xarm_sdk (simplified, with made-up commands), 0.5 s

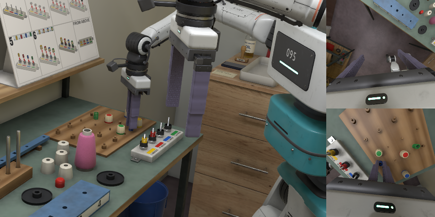R 441 -383 33, 0 0 -100, 19 -98 0, 14. L 497 290 342, 0 0 -100, 0 -100 0, 128. Camera 775 1157 696, -25 -90 -36, -97 23 11
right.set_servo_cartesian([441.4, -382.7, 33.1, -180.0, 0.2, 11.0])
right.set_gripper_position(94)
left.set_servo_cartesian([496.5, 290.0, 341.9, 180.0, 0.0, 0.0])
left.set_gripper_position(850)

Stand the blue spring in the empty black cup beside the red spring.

right.set_servo_cartesian([416.3, -357.9, 106.1, -180.1, 0.1, -5.4])
right.set_gripper_position(1)
left.set_servo_cartesian([496.4, 290.1, 341.9, 180.0, 0.0, 0.0])
